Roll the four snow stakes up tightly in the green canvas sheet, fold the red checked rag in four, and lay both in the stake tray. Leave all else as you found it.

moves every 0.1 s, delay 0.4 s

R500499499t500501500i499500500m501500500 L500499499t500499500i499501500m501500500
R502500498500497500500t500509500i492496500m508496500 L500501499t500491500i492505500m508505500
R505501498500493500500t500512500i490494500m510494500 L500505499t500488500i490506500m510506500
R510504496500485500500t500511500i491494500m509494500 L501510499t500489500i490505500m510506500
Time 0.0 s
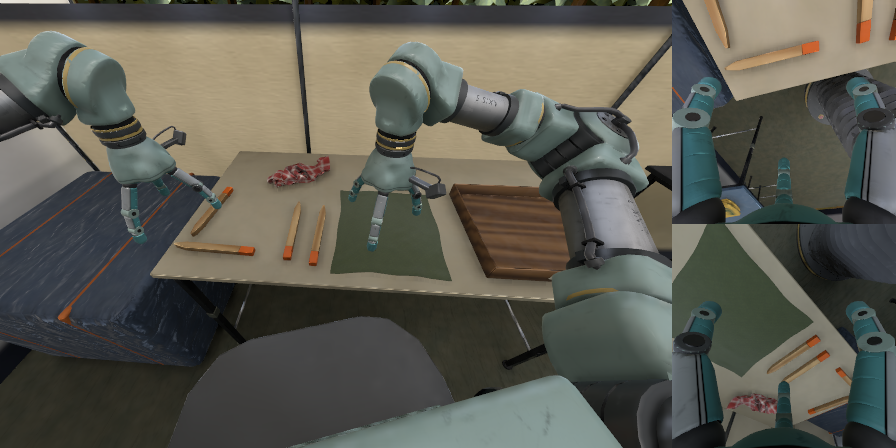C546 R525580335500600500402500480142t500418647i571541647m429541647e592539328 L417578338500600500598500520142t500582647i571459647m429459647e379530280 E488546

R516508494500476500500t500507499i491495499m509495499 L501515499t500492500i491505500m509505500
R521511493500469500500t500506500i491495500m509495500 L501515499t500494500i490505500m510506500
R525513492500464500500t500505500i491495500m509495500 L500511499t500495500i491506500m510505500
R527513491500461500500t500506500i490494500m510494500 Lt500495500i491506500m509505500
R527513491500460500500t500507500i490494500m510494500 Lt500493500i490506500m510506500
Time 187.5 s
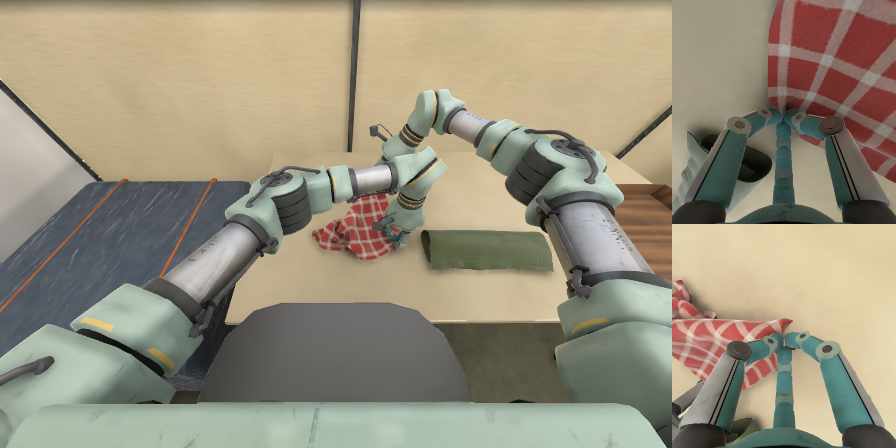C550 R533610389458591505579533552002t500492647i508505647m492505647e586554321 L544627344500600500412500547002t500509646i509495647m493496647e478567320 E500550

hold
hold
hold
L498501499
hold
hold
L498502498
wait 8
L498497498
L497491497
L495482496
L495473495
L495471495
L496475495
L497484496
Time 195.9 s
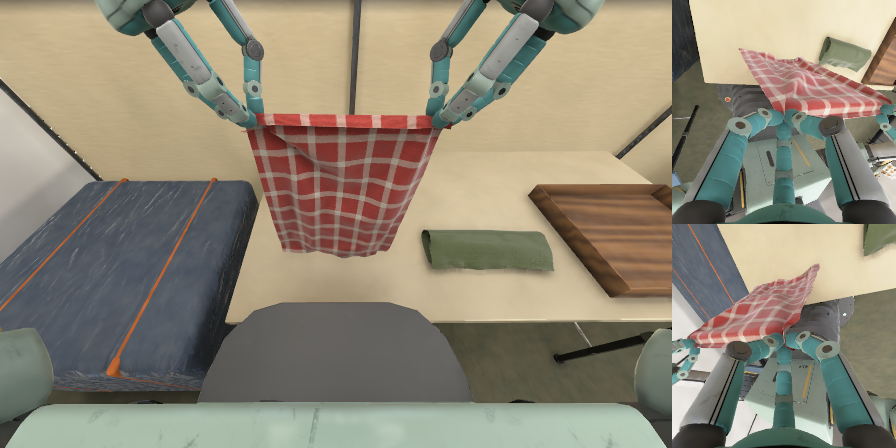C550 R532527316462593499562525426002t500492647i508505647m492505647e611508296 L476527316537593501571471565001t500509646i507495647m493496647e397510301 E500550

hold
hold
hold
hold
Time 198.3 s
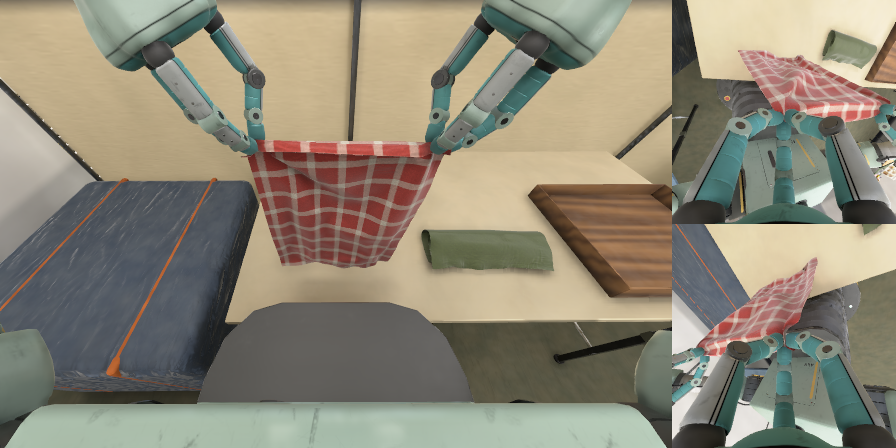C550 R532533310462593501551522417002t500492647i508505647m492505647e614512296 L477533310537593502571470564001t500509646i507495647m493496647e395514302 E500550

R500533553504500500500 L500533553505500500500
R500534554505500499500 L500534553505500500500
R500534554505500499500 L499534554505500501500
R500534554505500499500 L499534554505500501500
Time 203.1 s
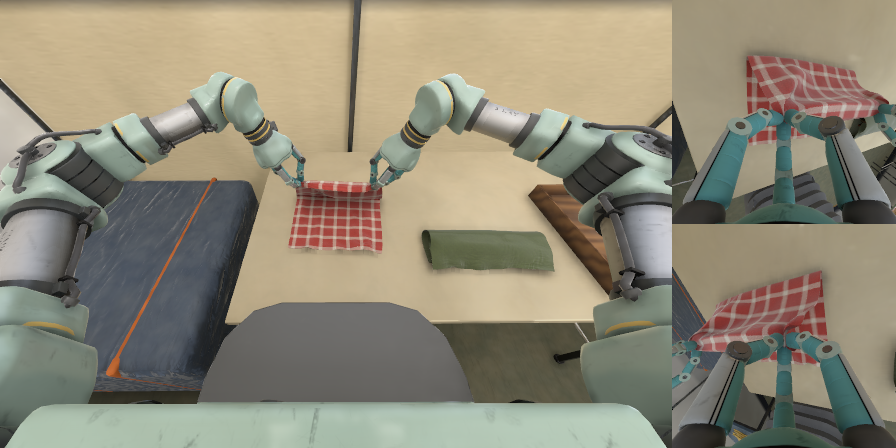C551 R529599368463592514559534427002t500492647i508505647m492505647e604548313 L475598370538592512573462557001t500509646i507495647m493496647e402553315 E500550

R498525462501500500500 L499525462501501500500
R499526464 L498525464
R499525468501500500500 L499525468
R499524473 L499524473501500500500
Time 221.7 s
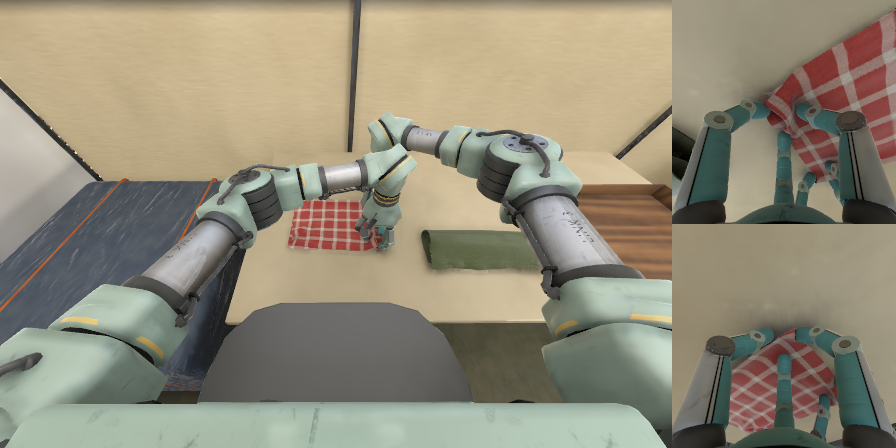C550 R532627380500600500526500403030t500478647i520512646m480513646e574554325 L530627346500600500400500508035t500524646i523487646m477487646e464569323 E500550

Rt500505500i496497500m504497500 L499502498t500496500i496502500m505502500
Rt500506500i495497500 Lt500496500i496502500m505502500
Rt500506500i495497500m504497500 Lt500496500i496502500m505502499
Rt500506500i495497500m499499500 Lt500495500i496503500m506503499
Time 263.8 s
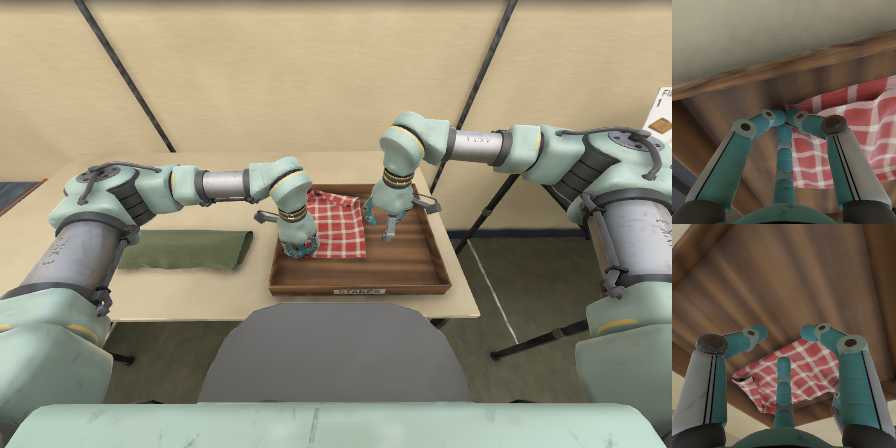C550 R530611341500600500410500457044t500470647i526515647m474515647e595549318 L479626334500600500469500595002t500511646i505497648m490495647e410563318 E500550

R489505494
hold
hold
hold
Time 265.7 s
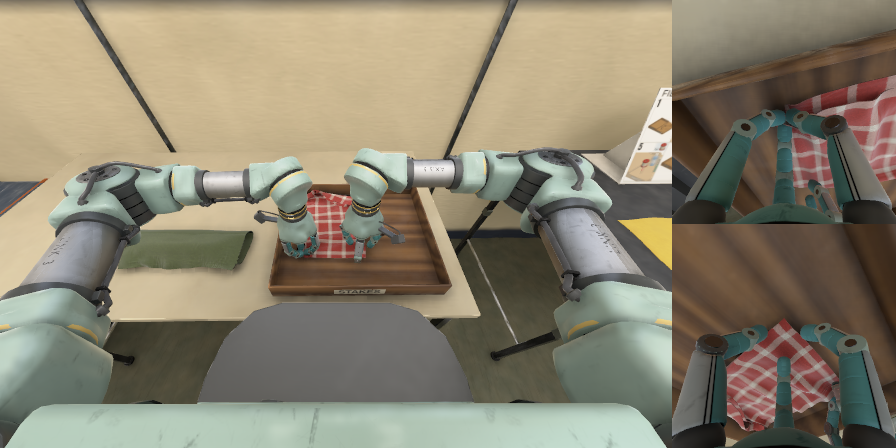C550 R517623334500600500405500468044t500470647i526515647m474515647e586558322 L479626334500600500469500595002t500511646i505497648m490495647e410563318 E500550

hold
R500500499
R500501499
R500502499
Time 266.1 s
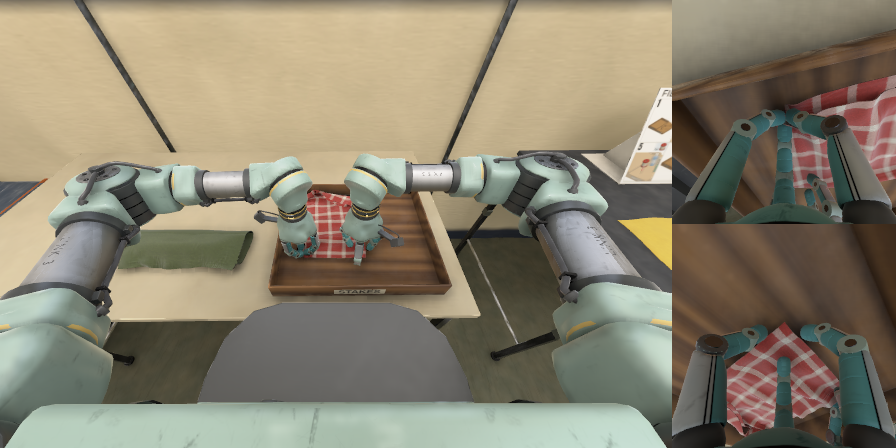C550 R517625334500600500405500468044t500470647i526515647m474515647e586560321 L479626334500600500469500595002t500511646i505497648m490495647e410563318 E500550

R500503499
Rt500505500i495497500m505497500
hold
Rt500505500i495497500m505497500
Rt500505500i495497500m505497500
R501501499t500505500i495497500m505497500
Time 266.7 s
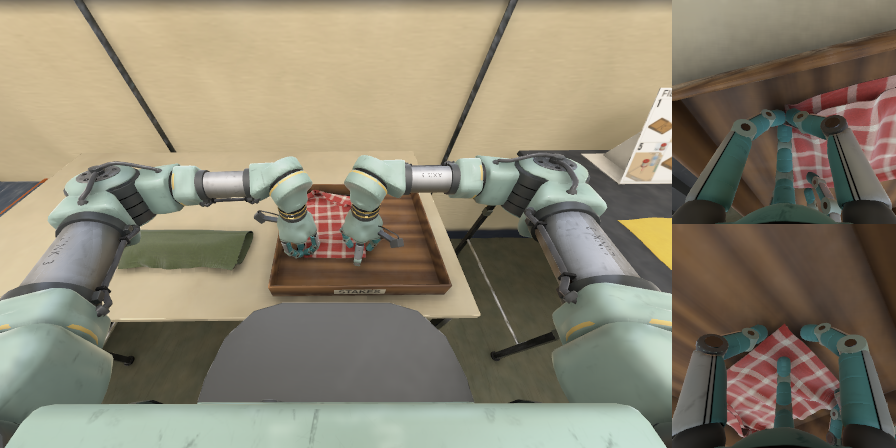C550 R517626334500600500405500468042t500471647i525515647m475514647e586560321 L479626334500600500469500595002t500511646i505497648m490495647e410563318 E500550

R501502499t500505500i495497500m506497500
Rt500505500i494497500m506497500
Rt500505500i494497499m506496499
R501502499t500506500i494496499m501499499
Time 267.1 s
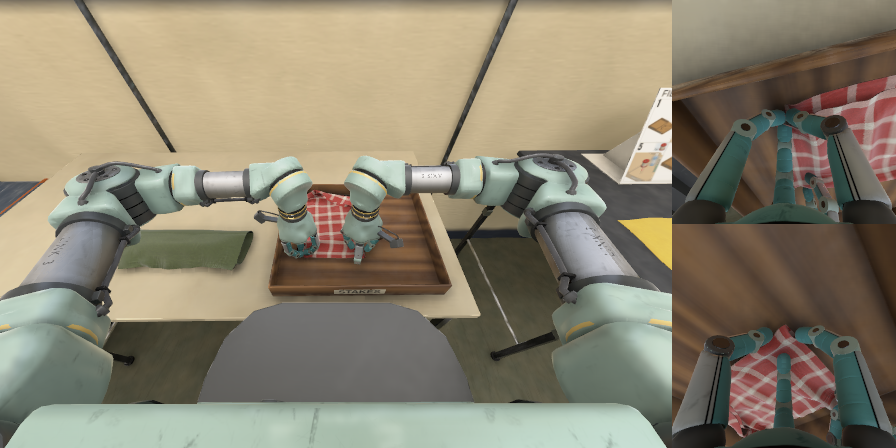C550 R517626334500600500405500468028t500478647i519511647m480511647e586560321 L479626334500600500469500595002t500511646i505497648m490495647e410563318 E500550

Rt500506499i494496499
R501502499t500506500
Rt500505500i495497500
Rt500506500i495497500m499499500
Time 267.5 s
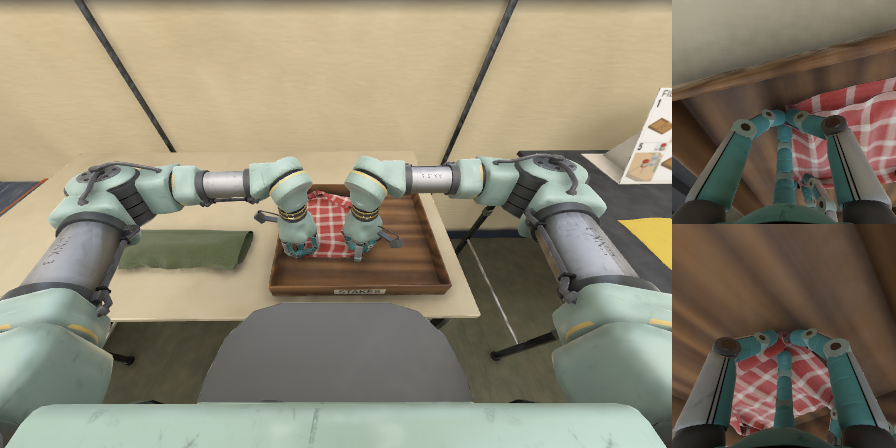C550 R517626334499600500405500468018t500483647i514508647m484510647e586560321 L479626334500600500470500595002t500511646i505497648m490495647e411563318 E500550

R501502499t500506499i495497499
Rt500506499i494496499
Rt500507499i498498499
Rt500507497i492495496m506496498
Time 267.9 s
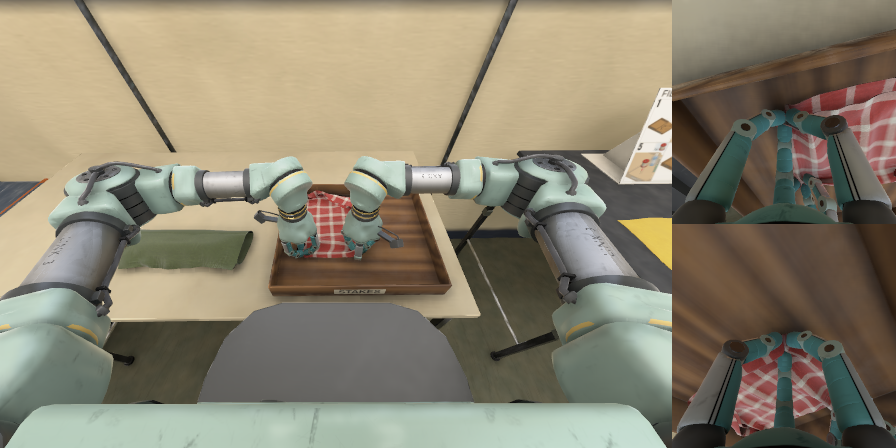C550 R517626334500600500405500468011t500490647i509505647m483511646e586561321 L479626334500600500470500595002t500511646i505497648m490495647e410563318 E500550

Rt500512493i486490491m513492494
R500502499t500516490i480487486m517490491
Rt500515491
Ri481487487
hold
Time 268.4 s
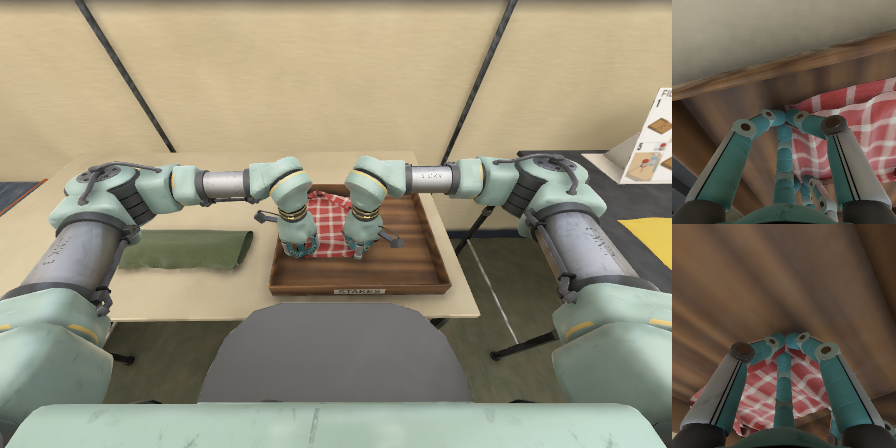C550 R518626334500600500405500468005t500493648i507506648m486508645e586560322 L479626334500600500469500595002t500511646i505497648m490495647e410563318 E500550

hold
hold
R500502500
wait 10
R500501500
hold
R500502500
hold
hold
hold
hold
hold
hold
R500499499 L500499499
R500495499 L500495499
R500487499 L500487499
R500479499 L500479499
R500473499 L500473498
R500472498 L500472498
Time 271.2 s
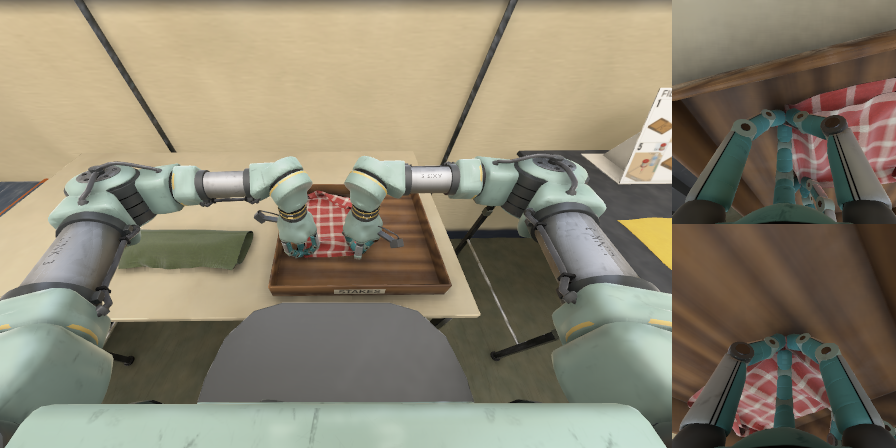C550 R518626334500600500405500468003t500494647i506507647m489507644e586560321 L479626334500600500469500595002t500511646i505497648m490495647e410563318 E500550

R500476499 L500476498
R500481499 L500481499
R500488499
hold
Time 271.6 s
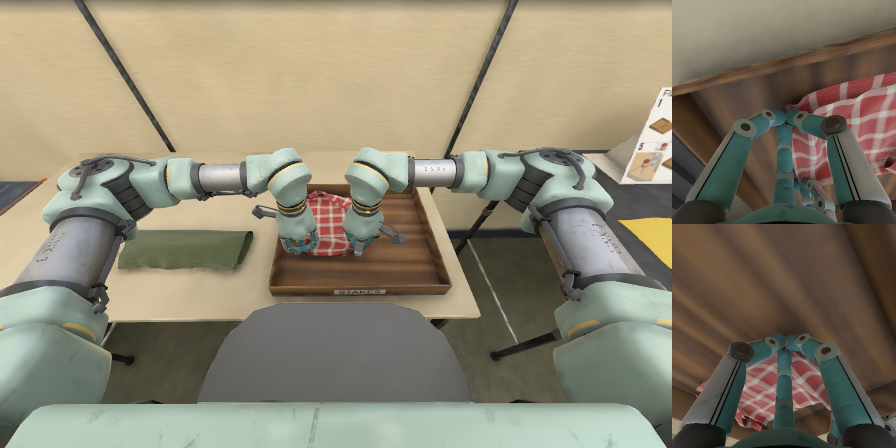C551 R518621334500600500405500468002t500494647i506507647m489507644e586558321 L479621334500600500469500595002t500511646i505497648m490495647e410560318 E500550

hold
hold
L500498499
hold
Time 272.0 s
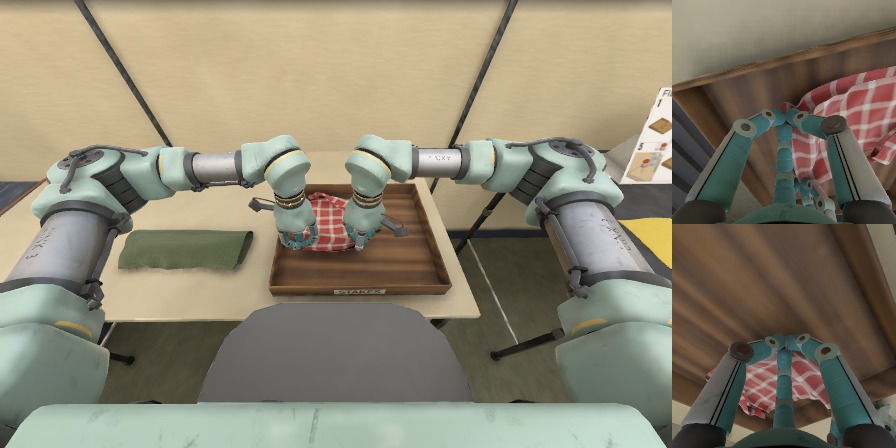C550 R518615334500600500405500468002t500494647i506507647m489507644e586553322 L479615334500600500469500595002t500511646i505497648m490495647e410556319 E500550

R501497499 L500497499
R501490499500500501500 L501490499500501498500
R503479499500500503500 L502479499500502496500
R505461499500500507500 L503461499501504493500
R507444499500500511500 L504444499501507490500
R508430499500500514500 L506430499501509487500
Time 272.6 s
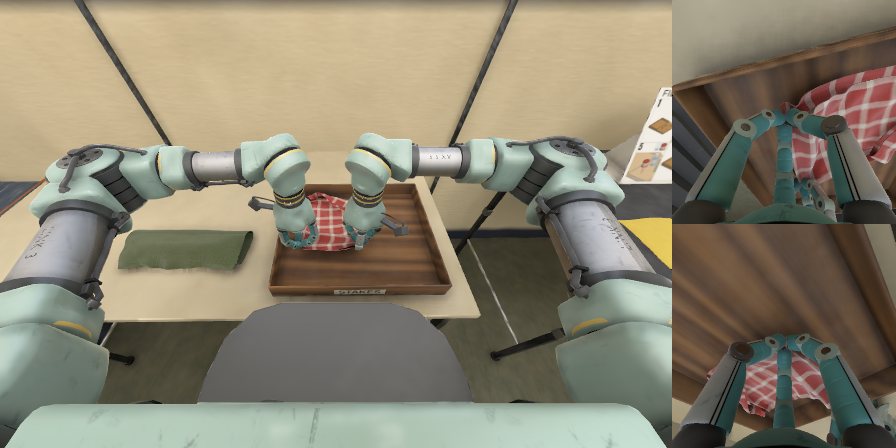C550 R517615334500600500405500468002t500494647i506507647m489507644e587553322 L479615334500600500469500595002t500511646i505497648m490495647e410556319 E500550

R509422498500500515500 L506422499501510486500
R509420498500500514500 L507420499501509486500
R509421498500500513500 L506420499501508487500
R508420499500500510500m510494495 L507419499501506490500
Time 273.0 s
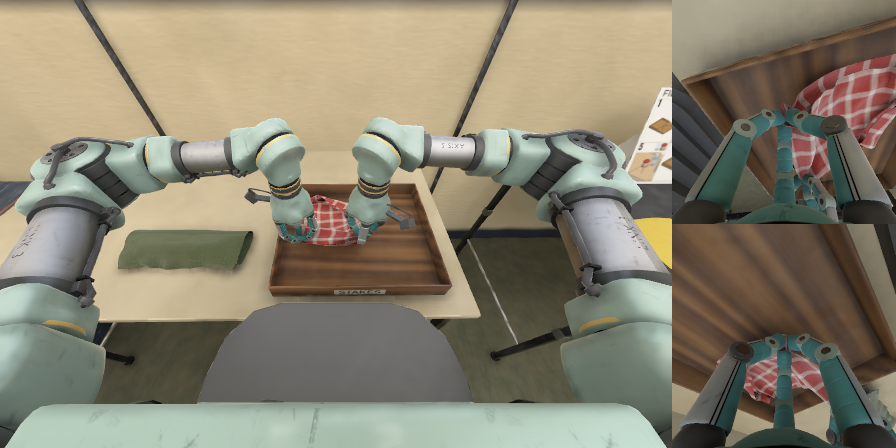C551 R518607334495600500405495468002t500494647i506507647m489507643e590549320 L480607334506600500473501596002t500511646i505497648m490495647e408552318 E500550

R508418499 L507418499500505493500
R507416499 L507417498500503496500
R507419498 L507419498
R506431497 L506431497
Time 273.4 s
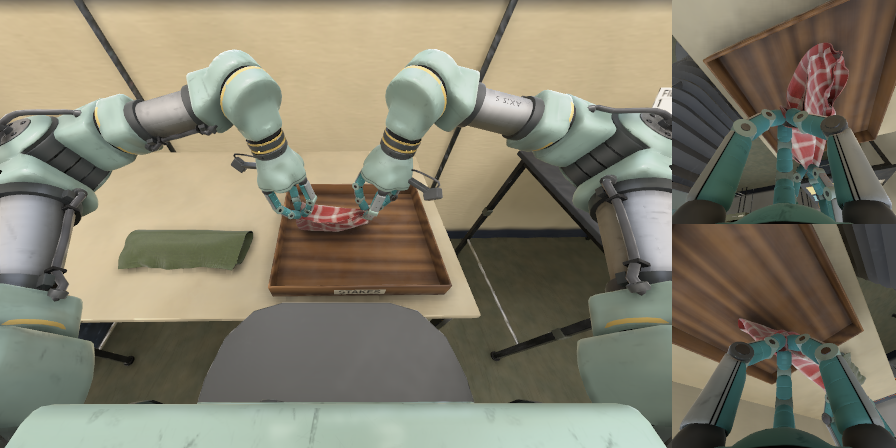C550 R520584334480598500407481468002t500494647i506507647m490506643e598541316 L482584334520598500482503598002t500511646i505497648m490496647e405542316 E500550

R504447497 L505447498
R502467498 L503467498
hold
hold
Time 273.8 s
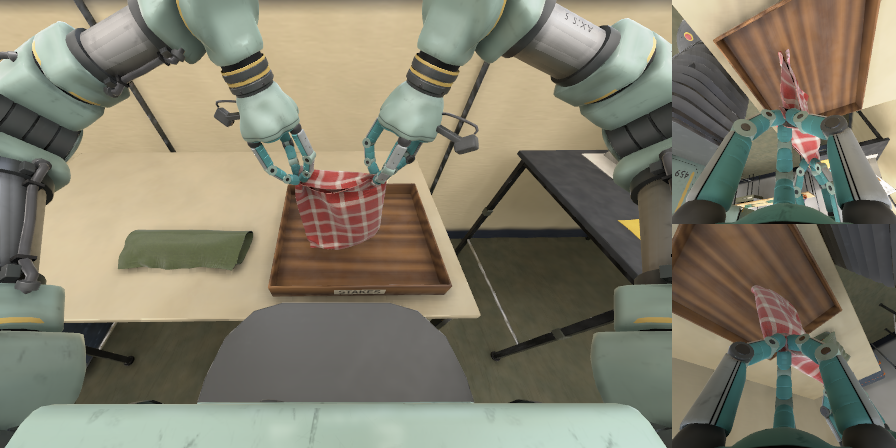C550 R523557334475597500408476468002t500493647i506507647m490506643e599524312 L484557334526597500486504599002t500511646i505497648m490496647e408524314 E500550

hold
hold
hold
R500499498501500501500
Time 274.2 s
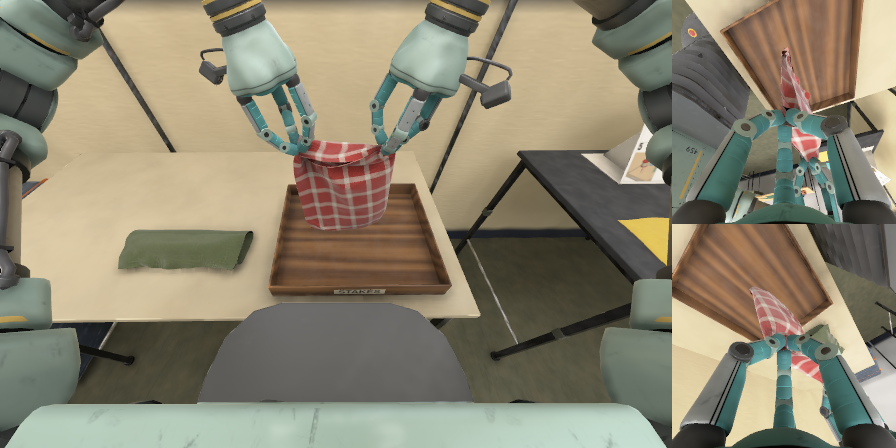C550 R524547334475597500408476468002t500493647i506507647m490506643e598518310 L485547334526597500486504599002t500511646i505497648m490496647e410519313 E500550

hold
hold
R500499499500500500500
hold
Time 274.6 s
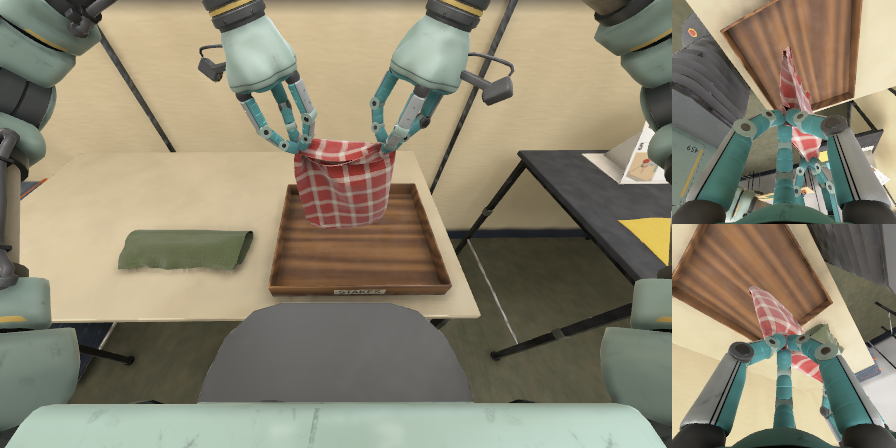C550 R524547334475597500408476468002t500493647i506507647m490506643e598518310 L485547334526597499486504599002t500511646i505497648m490496647e410519313 E500550

hold
hold
hold
hold
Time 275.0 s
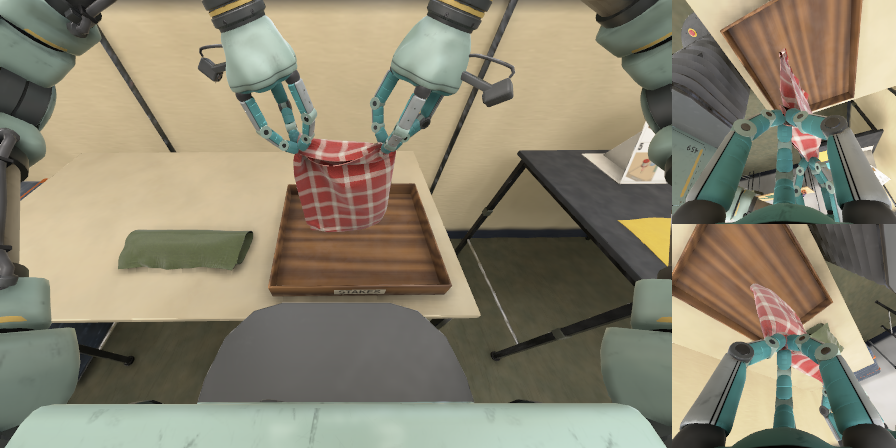C550 R524547334474597500409476468002t500493647i506507647m490506643e598518310 L485547334526597500486504599002t500511646i505497648m490496647e410519313 E500550

hold
hold
hold
hold
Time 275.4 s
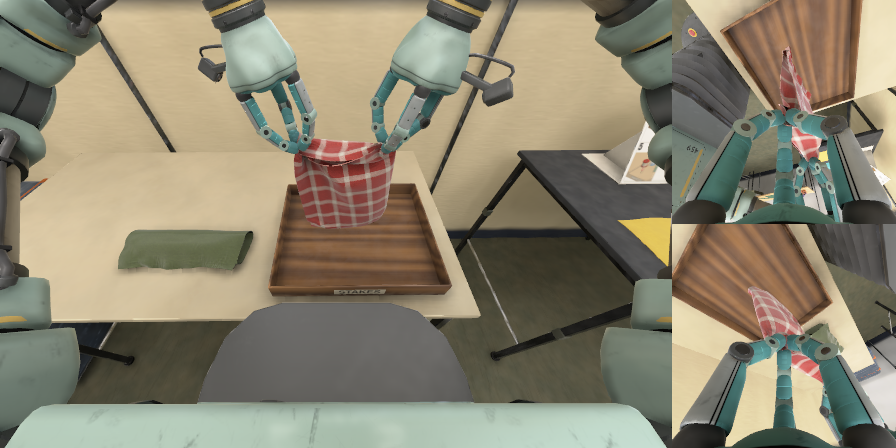C550 R524547334474597500408476468002t500493647i506507647m490506643e598518310 L485547334526597500486504599002t500511646i505497648m490496647e410519313 E500550

hold
hold
hold
hold
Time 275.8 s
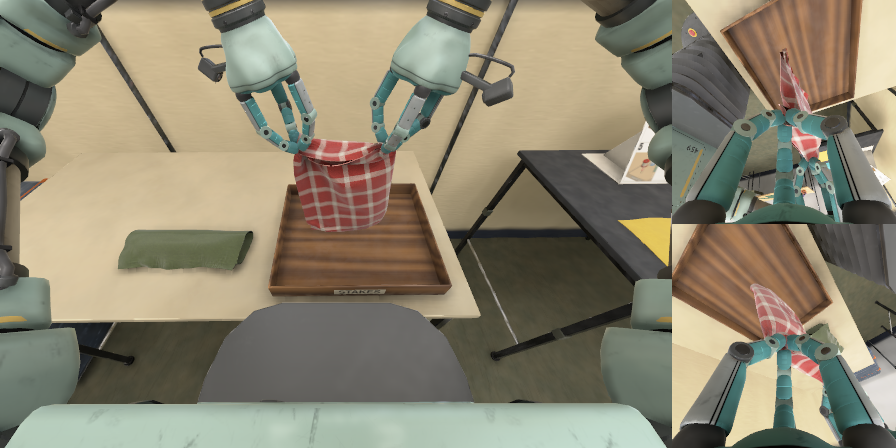C550 R524547334474597500408476468002t500493647i506507647m490506643e598518310 L485547334526597500486504599002t500511646i505497648m490496647e410519313 E500550

hold
hold
hold
hold
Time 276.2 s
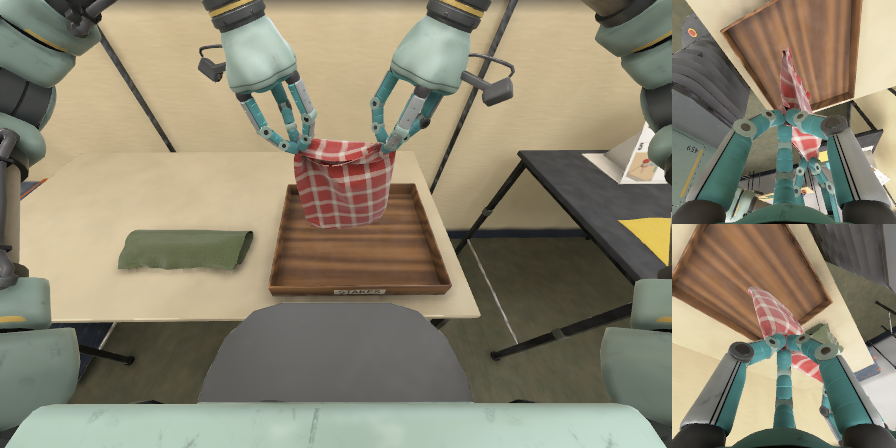C550 R524547334474597500408476468002t500493647i506507647m490506643e598518310 L485547334526597500486504599002t500511646i505497648m490496647e410519313 E500550

hold
hold
hold
hold
hold
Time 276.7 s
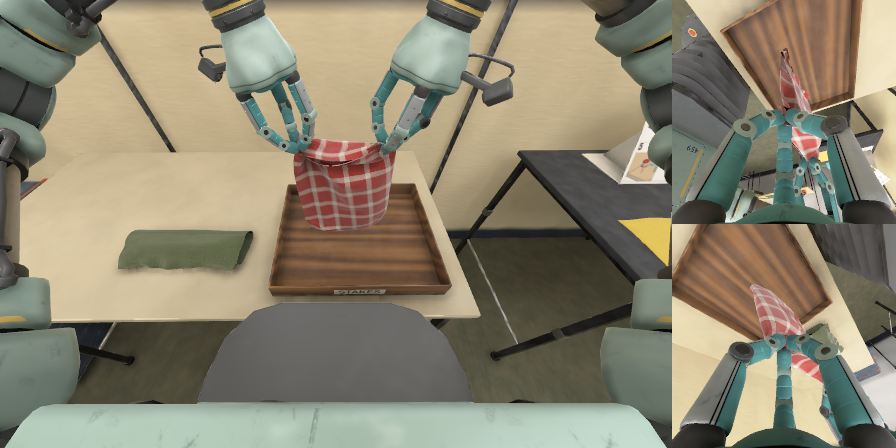C550 R524547334474597500408476468002t500493647i506507647m490506643e598518310 L485547334526597500486504599002t500511646i505497648m490496647e410519313 E500550

hold
R500502496 L500502496
R500506493 L500506492
R500512487 L500513486
R500518482500499500500 L500518481500499500500
R500523477 L500524476
